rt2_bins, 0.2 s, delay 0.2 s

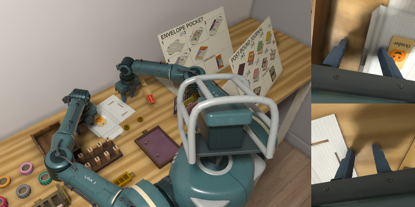R 640 -100 13, 10 1 -100, 12 -99 0, 36. L 603 151 14, 14 3 -99, 13 -99 -1, 63. Base. Camera -224 402 1010, 54 -42 -72, -62 -79 0

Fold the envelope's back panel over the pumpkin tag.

0 128 128 128 128 128 128 168 128 128 128 128 128 128 106 128 128 128
